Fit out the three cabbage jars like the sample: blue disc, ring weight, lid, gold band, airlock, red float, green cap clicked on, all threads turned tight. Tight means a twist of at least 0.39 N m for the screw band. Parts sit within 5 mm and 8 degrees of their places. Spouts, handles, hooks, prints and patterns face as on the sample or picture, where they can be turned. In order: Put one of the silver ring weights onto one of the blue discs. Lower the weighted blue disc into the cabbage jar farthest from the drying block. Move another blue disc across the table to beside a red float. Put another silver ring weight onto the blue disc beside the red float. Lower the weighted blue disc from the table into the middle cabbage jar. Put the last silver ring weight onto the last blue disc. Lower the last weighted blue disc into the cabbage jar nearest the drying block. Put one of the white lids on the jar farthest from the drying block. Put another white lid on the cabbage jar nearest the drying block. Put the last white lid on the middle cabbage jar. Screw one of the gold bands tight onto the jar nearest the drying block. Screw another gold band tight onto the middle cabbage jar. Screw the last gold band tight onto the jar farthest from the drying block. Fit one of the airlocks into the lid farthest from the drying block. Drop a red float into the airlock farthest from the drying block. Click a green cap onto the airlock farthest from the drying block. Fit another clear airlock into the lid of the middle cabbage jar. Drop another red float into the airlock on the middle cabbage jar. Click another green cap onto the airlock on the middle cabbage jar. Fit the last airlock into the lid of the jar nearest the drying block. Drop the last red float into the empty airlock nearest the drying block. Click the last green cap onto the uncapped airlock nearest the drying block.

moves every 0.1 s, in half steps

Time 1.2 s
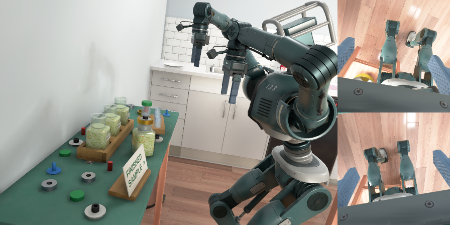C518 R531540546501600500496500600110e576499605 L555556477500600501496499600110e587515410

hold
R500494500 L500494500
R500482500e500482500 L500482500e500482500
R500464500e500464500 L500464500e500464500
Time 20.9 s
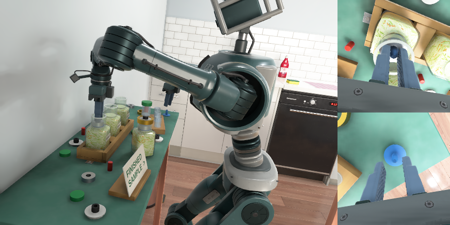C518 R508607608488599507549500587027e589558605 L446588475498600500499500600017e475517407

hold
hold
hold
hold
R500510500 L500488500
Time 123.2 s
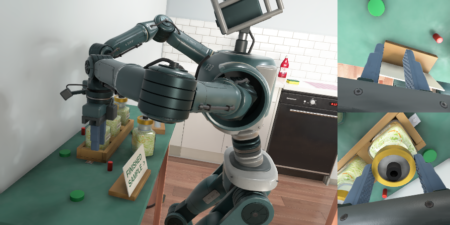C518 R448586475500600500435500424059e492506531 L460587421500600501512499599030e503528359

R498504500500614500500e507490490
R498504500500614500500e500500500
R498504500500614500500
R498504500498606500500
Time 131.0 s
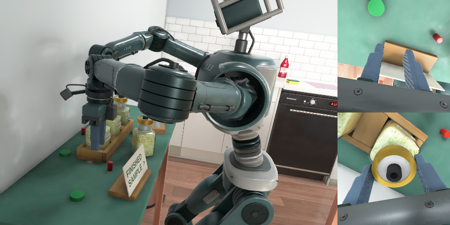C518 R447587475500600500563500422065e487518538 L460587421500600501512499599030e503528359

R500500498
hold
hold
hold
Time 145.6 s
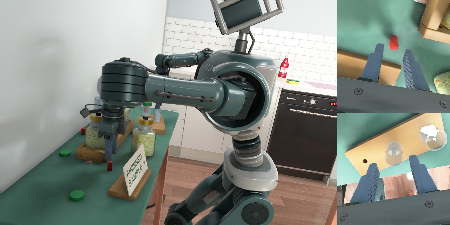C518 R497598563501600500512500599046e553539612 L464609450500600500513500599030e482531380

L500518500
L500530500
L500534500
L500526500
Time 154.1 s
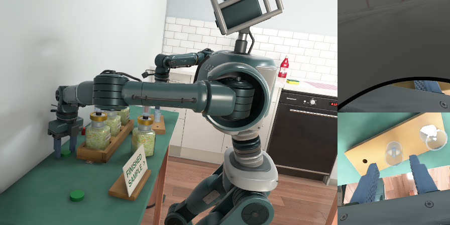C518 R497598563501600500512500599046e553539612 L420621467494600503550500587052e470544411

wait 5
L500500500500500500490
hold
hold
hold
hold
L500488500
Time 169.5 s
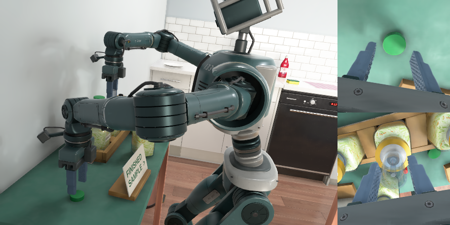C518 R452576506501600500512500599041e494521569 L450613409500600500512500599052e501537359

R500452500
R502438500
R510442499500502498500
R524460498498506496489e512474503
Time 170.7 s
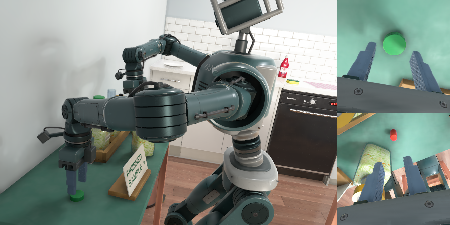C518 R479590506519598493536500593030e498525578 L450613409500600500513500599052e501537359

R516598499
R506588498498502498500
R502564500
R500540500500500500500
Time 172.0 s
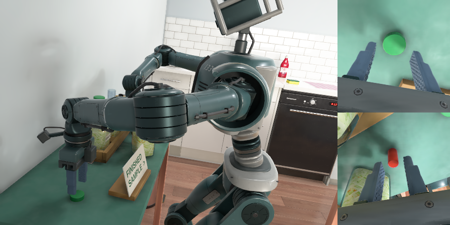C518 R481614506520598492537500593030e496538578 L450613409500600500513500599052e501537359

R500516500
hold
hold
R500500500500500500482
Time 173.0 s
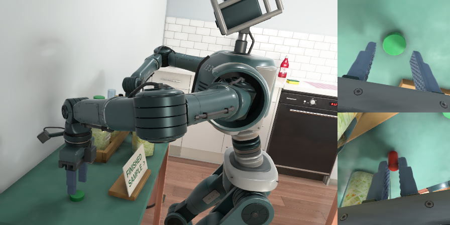C518 R481615505520598492537500593016e496539577 L450613409500600500512500599052e501537359

R500474500
R500454500
R500436500
R496418500
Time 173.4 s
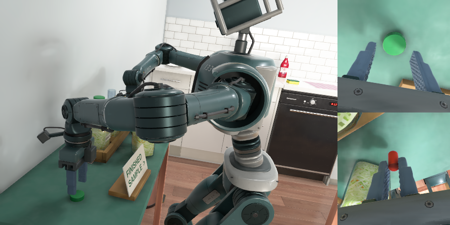C518 R481607505520598492537500593015e497535578 L450613409500600500512500599052e501537359

R490408499e508450501
R482402501
R474398500
R466400501
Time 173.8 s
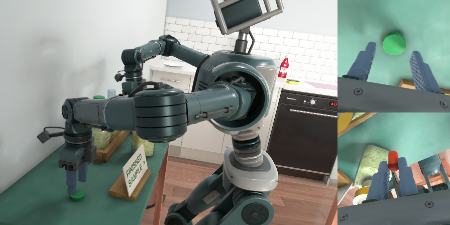C518 R478586506520598492537500593015e498525578 L450613409500600500512500599052e501537359

R458402501
R450406500
R444410502e494460467
R436418501
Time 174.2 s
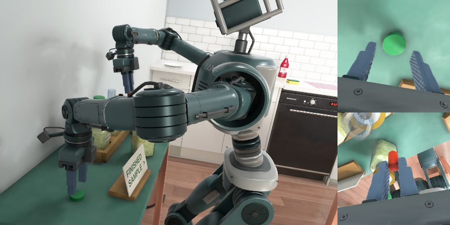C518 R467567506520598492537500593015e498517573 L450613409500600500512500599052e501537359

R432426501
R434448501
R444472502
R462498501
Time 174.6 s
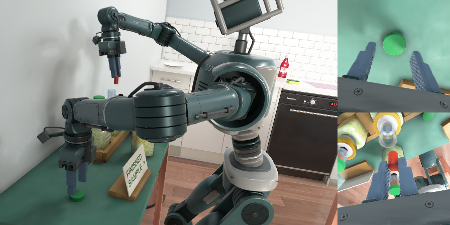C518 R454555506520598492537500593015e494514564 L450613409500600500513500599052e501537359

R482514501
R494516502
hold
hold
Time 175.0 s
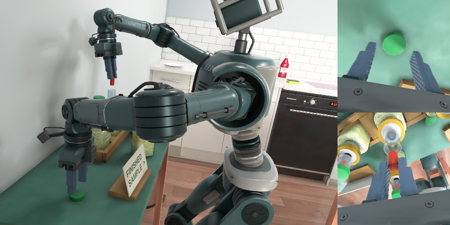C518 R452557506520598492537500593015e494515563 L450613409500600500513500599052e501537359

hold
R500508500
R500518500
R500528500
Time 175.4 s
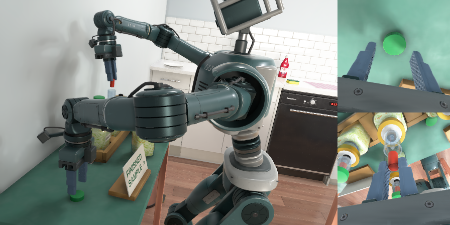C518 R452560506520598492537500593015e493516563 L450613409500600500512500599052e501537359

R500534500
R500534502
R500532502
R500522500
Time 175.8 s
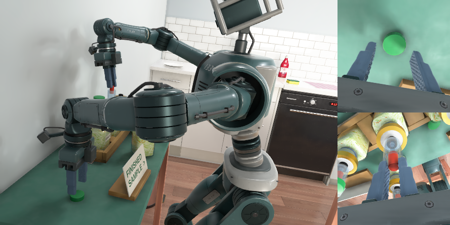C518 R452566506520598492537500593015e493519565 L450613409500600500512500599052e501537359

R500514500
hold
R500502500
hold
hold
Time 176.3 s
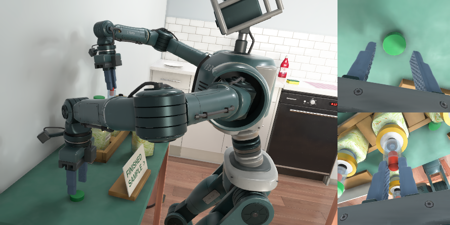C518 R452567506520598492537500593015e493520565 L450613409500600500512500599052e501537359

R500500500500500500510
R500500500500500500507
hold
hold
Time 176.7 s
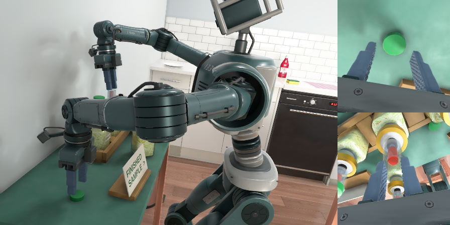C518 R452567506520598492537500593022e493520565 L450613409500600500512500599052e501537359

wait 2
R500488500 L498510500
R502476502e504484498 L498522502
R509470515e511480511 L500532502
R521474534502498502524e520482530 L500536502
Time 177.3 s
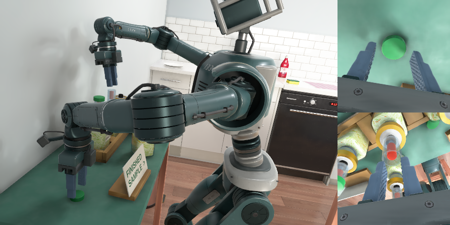C518 R452564507520598492537500593022e494517566 L450617410500600500512500599052e500538360

R535488561502494504500e534492559 L500528500
R548506580502492506500e548500580 L500516500502500500478
R553520590502490506500 L500506500
R555526590504490506500
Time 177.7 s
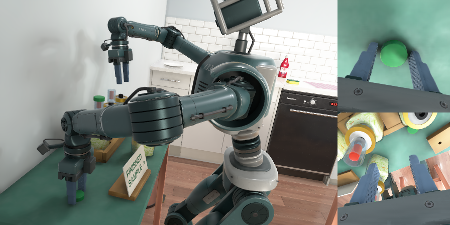C518 R461564522516599494532500595046e503517581 L450621410500600500513500599043e499539360

R553530588504490506500
R553532588504492506500
R554536586502492504500
R554538586502492504500
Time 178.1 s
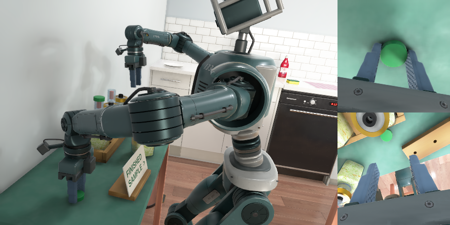C518 R472570541511599497526500596046e518523597 L450621410500600500513500599037e499539360

R552540586502490506500 L500500500500500500490
R550542586504490506500e589530549
R550546584504492506500
R550548582502492506500
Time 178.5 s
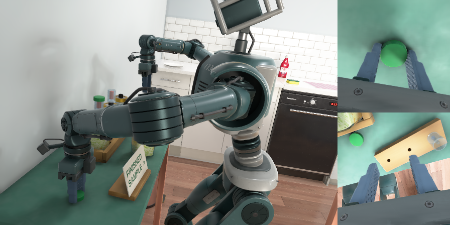C518 R483579559507600499520500598046e537530608 L450621410500600501513499599037e499539360

R550550580502492506500
R548554578502492506500
R543556569502494504500
R536554557502494504500
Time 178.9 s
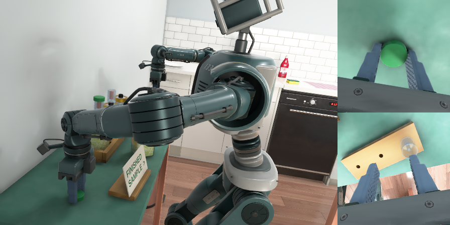C518 R493590575502600500514500599046e557539613 L450621410500600500513499599037e499539360

R523544536
R511530517
R504516506
hold
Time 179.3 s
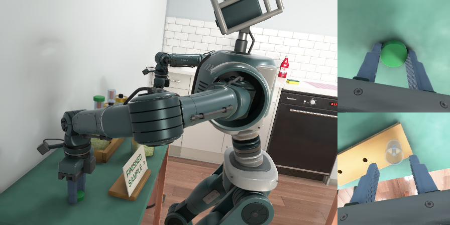C518 R496597580501600500513500599046e563541613 L450621410500600500513500599037e499539360

hold
hold
L500488500
L500472502
L500444506500500502500
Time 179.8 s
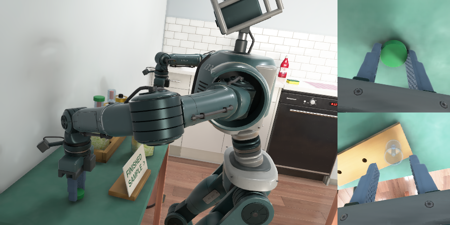C518 R496597580501600500513500599046e563541613 L450618410500600500513500599037e500539360

L501422512
L502406526
L501402542500500502500
L502404556500500504500e480458523
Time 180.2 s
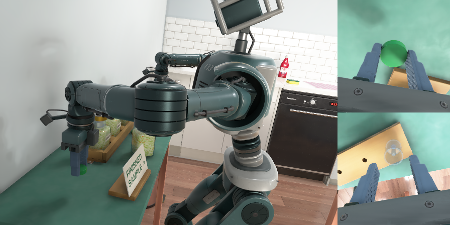C518 R496597580501600500513500599046e563541613 L450600415498600501513500599037e500533360

L501410566500500506500
L502418574500500506500
L502424580502500506500
L501430586502500506500
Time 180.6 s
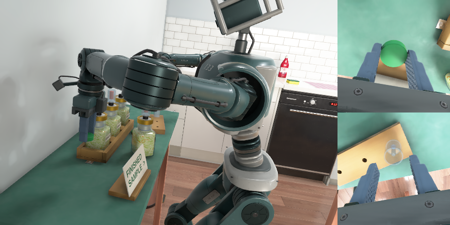C518 R496597580501600500513499599046e563541613 L450583430494600500513500599037e494525367

L503434592502500506500
L503440594502500506500e463456565
L503444596501500508500e467454570
L502448600501500508500e468458576
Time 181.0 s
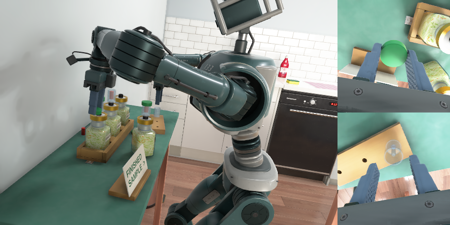C518 R496597580501600500513499599046e563541613 L451569450489599501512500599037e486516380

L502454602501500508500e470462580
L502458604503500508500e474468584
L502462604503502508500e479468589
L502466606501502508500
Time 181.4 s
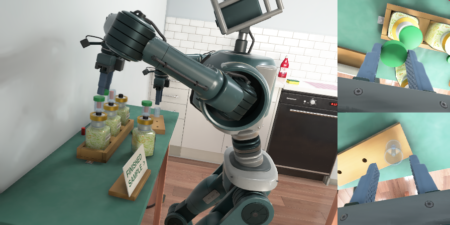C518 R496597580501600500513499599046e563541613 L451560471484599502513500599037e481508398

L502472608501500508500
L504480611501500508500
L504490609501500510500
L503506598501500508500
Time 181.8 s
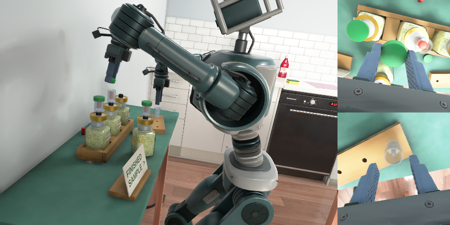C518 R496597580501600500513499599046e563541613 L451556494478597502513501599037e478505420

L502522584504500506500
L500530554502500504500
L500528524
L500516506502500502500
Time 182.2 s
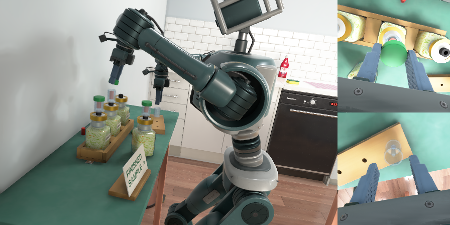C518 R496597580501600500513500599046e563541613 L452561507475597503512500599037e478507431

hold
hold
hold
L498516498e500500500
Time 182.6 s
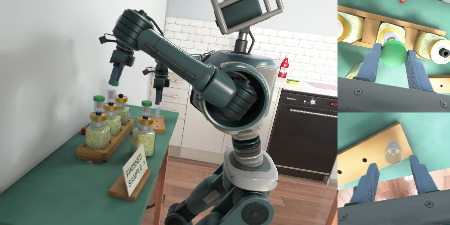C518 R496597580501600500513500599046e563541613 L452561507474596504512500599037e478507431

L496528498498500498500
L498528498
L498518500
L496508500
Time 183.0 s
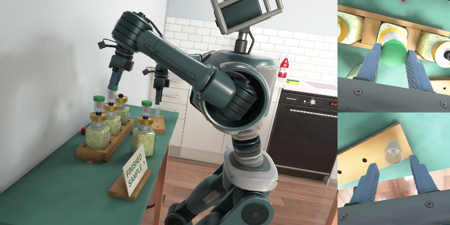C518 R496597580501600500513500599046e563541613 L451566506475597503513500599037e477509431

L492502501500500498500
L494504502499500486500
L498506502496500474500
L500508500495500465500
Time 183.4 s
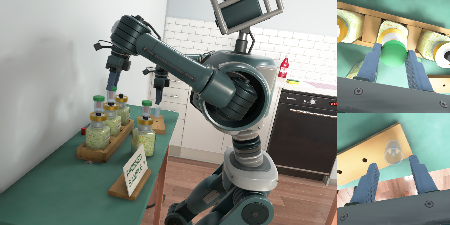C518 R496597580501600500513500599046e563541613 L450567507484599502512500599037e476512433

L502508500494500467500
L502504500498500480500
L502502500
hold
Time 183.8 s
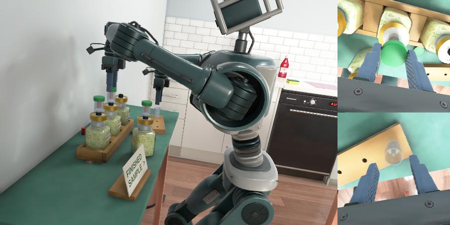C518 R496597580501600500513500599046e563541613 L450568507500600500513500599037e475516436

L500500500500500500500
hold
L500500500
hold
L500508500
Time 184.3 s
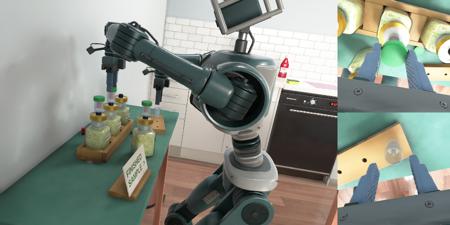C518 R496597580501600500513500599046e563541613 L450568507500600500513500599037e475516436

L500514500500500498500
L500522498498500498500
L500532498
L500540498496500498500
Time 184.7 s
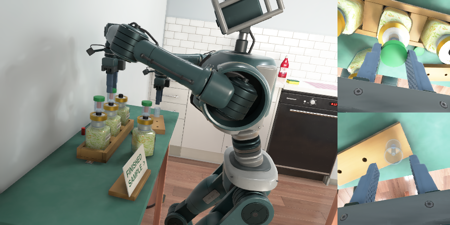C518 R496597580501600500513500599046e563541613 L450570507500600500512500599037e475516436

L502544498
hold
hold
L502538498
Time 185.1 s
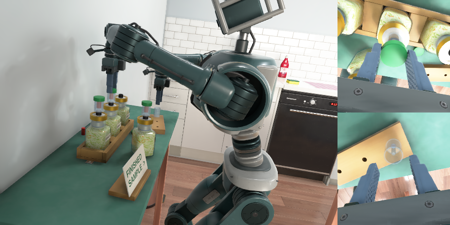C518 R496597580501600500513499599046e563541613 L450570507500600500512500599037e475517436

L502532498
L502518498498500498500
L500504498
L500496498
